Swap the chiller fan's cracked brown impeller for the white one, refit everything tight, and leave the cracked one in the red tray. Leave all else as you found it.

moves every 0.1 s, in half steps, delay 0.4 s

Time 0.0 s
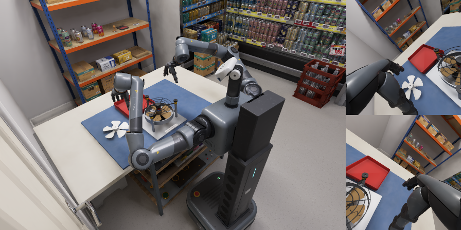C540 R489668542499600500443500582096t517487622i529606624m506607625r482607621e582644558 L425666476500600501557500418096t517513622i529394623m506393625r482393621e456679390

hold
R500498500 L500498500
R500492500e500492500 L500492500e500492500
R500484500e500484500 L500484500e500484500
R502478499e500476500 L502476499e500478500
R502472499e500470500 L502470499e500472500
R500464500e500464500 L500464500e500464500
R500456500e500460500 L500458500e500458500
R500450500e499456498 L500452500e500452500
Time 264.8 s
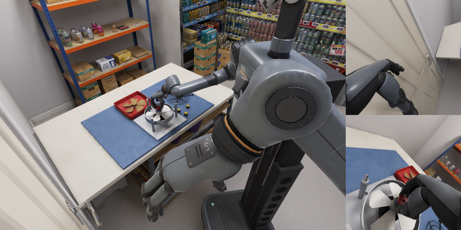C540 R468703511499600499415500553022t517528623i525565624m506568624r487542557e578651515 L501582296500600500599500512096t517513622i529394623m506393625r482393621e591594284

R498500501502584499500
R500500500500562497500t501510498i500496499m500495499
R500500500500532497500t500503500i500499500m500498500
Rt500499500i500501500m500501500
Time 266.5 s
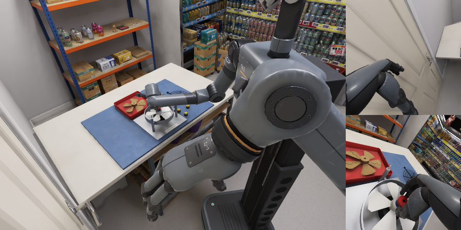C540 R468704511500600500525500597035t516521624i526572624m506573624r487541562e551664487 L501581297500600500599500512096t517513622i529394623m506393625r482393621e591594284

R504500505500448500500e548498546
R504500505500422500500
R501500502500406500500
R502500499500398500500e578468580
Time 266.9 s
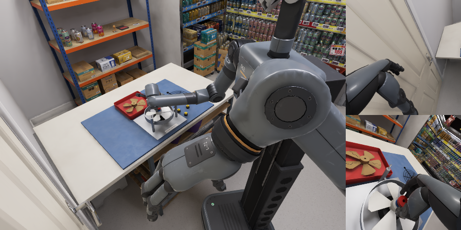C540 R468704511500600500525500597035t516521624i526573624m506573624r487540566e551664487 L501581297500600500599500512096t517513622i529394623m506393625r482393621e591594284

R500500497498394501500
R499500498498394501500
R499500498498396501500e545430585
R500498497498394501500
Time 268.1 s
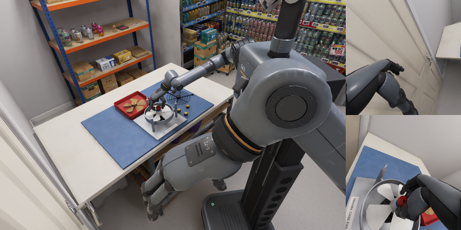C540 R467703511500600500402501479035t516521624i526573624m506573624r487540566e574629532 L502581297499600500599500512096t517513622i529394623m506393625r482393621e591594284

R500496500497406500500
R499496498497400500500
R499498498499396498500
R500498500500394500500
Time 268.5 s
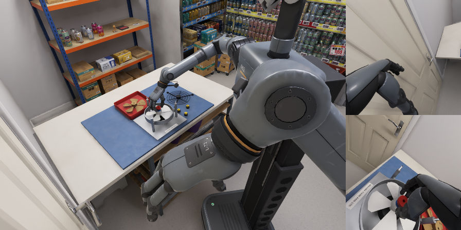C540 R467704511500600501428501431035t516521624i526573624m506573624r487540566e563618536 L501581296500600500599500512096t517513622i529394623m506393625r482393621e591594284

R500498500500394500500
R500498500502396499500e415502452
R498498501502402499500t500504500i500497500m500497500
R500496503502418499500t500505500i500496500m500496500
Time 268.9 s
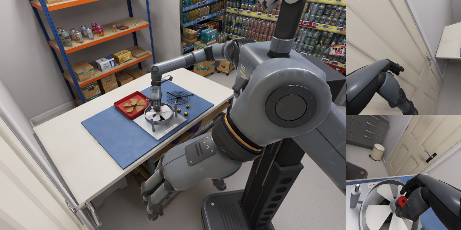C540 R468704511499600500492500400035t516521624i526573624m506573624r487540566e549626530 L501581297499600500599500512096t517513622i529394623m506393625r482393621e591594284

R500498500502442499500t500505500m500496500
R499498498502470499500t500500499i500496501m500496501
Rt500500499i500496500m500496500
Ri500495500m500495500
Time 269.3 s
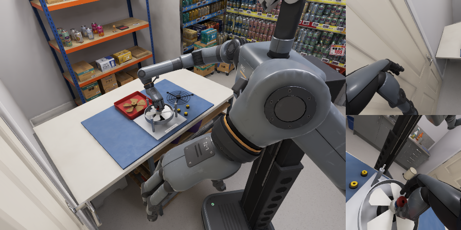C540 R468704511499600499557500418035t516521624i526573624m506573624r487540566e532627521 L501581297500600500599500512096t517513622i529394623m506393625r482393621e591594284

R502500499500508500500i499494500m500495500
R500500500500528500500t500500501m500499500
R500500500500554500500t501506499i500498499m500499499
R500500500500580500500t501515497i500496498m500495497r500500498
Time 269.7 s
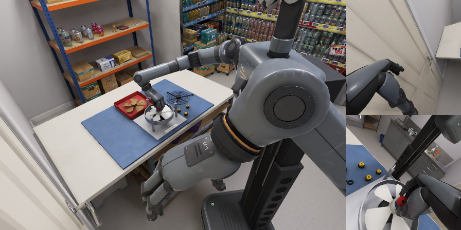C540 R468703511500600499582500443028t517522623i525567625m506567625r487540566e528627518 L501581297500600500599500512096t517513622i529394623m506393625r482393621e591594284

R500500500500596500500t502520495i499493497m500492497r500500497e562494544
R499500498500604500500t501514497i500494498m500493498
R499500498500604500500t502515496i499493498m500492497r500500497
R499500498500604500500t502517495i499492497m500490496r500500497
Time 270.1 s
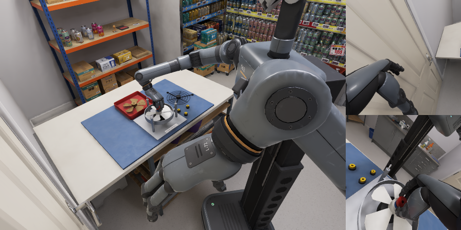C540 R468703510500600500569500427026t517522624i525564625m506565625r487540566e530628519 L501581296500600500599500512096t517513622i529394623m506393625r482393621e591594284

R500500500500604500500t502518495r500500497
R498500501500600500500r500500497e574458536
R500502503500596500500
R501502504500586500500r500501497
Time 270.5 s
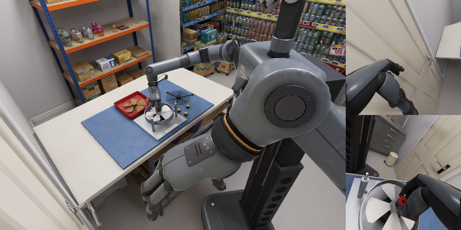C540 R468704511500600500510500401023t517525623i525564624m506565624r487540564e546626529 L501581297500600500599500512096t517513622i529394623m506393625r482393621e591594284

R500502503500574500500e543492507
R500502500500570500500e553538494
R499502498501572502500r500501499
R497500500501574502500
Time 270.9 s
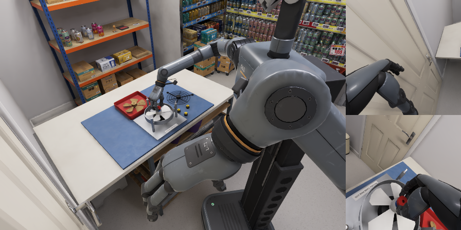C540 R467703511501600500432501427022t517526623i525564624m506565624r487540559e561618536 L501581296500600500599500512096t517513622i529394623m506393625r482393621e591594284

R498500501501580502500
R498500501503594500500
R497500503502602499500
R498500504502606499500
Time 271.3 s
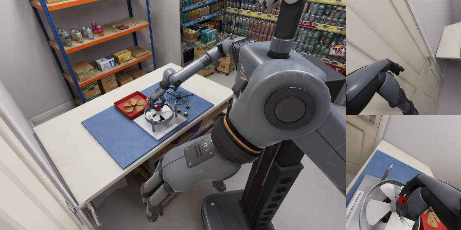C540 R467703511500600499404500473022t517526623i525564624m506565624r487541557e572623535 L501581297500600500599500512096t517513622i529394623m506393625r482393621e591594284

R498498504502604499500
R500498503502606499500
R500498503502604499500
R500498503502604499500e422532422
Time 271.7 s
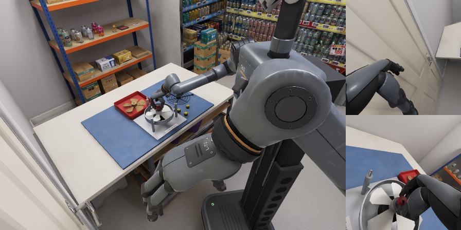C540 R467703512500600499408500540022t517525623i525564624m506565624r487542557e578646520 L501581296500600500599500512096t517513622i529394623m506393625r482393621e591594284

R501498502502596499500
R501498502502578499500
R501498502502554499500t501511498i500495499m500494498r500501500
R503498500500528500500t500502500i500499500m500499500r500501500
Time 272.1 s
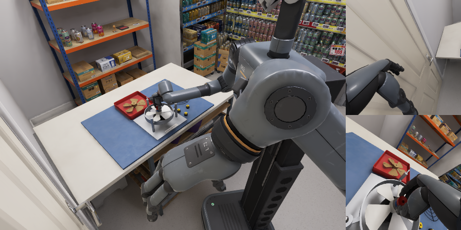C540 R467704512500600499464501593022t517525623i525563624m506564624r487542557e566661501 L501581296500600500599500512096t517513622i529394623m506393625r482393621e591594284

Rt500499500i500501500m500501500r500499500
Rt500499500i500502500m500501500r500499500
Rt500499500i500502500m500502500
Rt500498500i500503500m500503500
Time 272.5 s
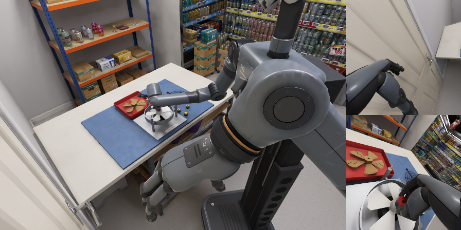C540 R468704512500600500522500598022t517525623i525563624m506564624r487542557e552664489 L501582297500600500599500512096t517513622i529394623m506393625r482393621e591594284

R500500500t500496500i501505500m500506500r500499503
Ri501506500r500499505
Rt500499500m500504500r500500507
Rt500501500r500499506
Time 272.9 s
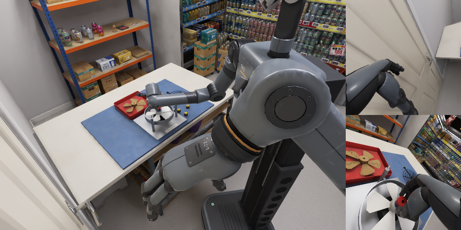C540 R468704512500600500525500597028t517522623i525566624m506567625r487542557e551664488 L501581297500600500599500512096t517513622i529394623m506393625r482393621e591594284

Rr500500504
Ri500501500r500500503
hold
hold
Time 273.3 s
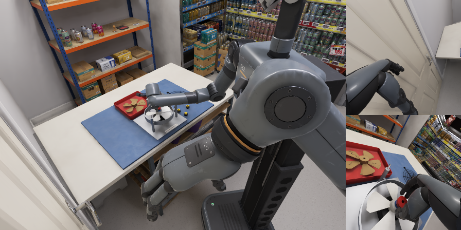C540 R468704512500600500525500597036t517519623i526572624m506572625r487541563e551664488 L501581297500600500599500512096t517513622i529394623m506393625r482393621e591594284

R500500500500476500500
R500500500500448500500
R500500500500424500500e562490562
R500500500500406500500
R500500500500398500500
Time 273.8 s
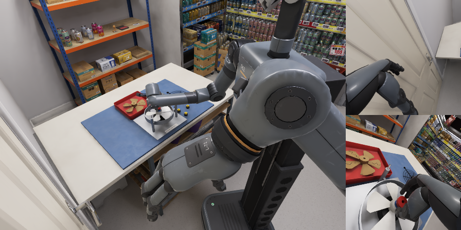C540 R468704512500600499523501597036t517520623i526573624m506573625r487541567e551664488 L501581297500600500599500512096t517513622i529394623m506393625r482393621e591594284

R500498497498396501500e572454583
R500498497498394501500
R500500497498394501500
R499500498497394503500e527412585
